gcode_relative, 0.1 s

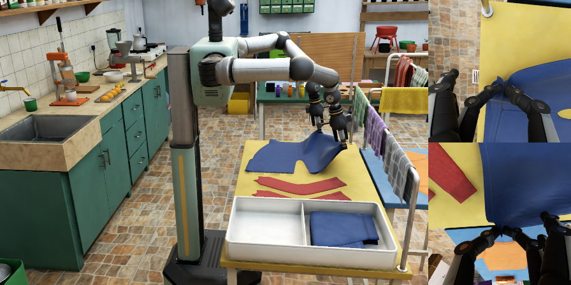R 635 -64 143, 28 -1 -96, 0 100 -1, 0, tips 0 -7 143, 23 78 145, 0 11 145, -23 77 145. L 557 256 96, 19 0 -98, 0 -100 0, 0, tips 0 17 144, 23 -78 145, 0 0 145, -23 -87 141. Base. Camera 342 -1854 869, -15 91 -37, 99 15 -4

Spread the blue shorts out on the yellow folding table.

T1 G91 G1 X-6.2 Y-0.2 Z6.3 A0.4 B-0.4 C0.0 S0.0
T2 G91 G1 X-4.0 Y0.2 Z2.8
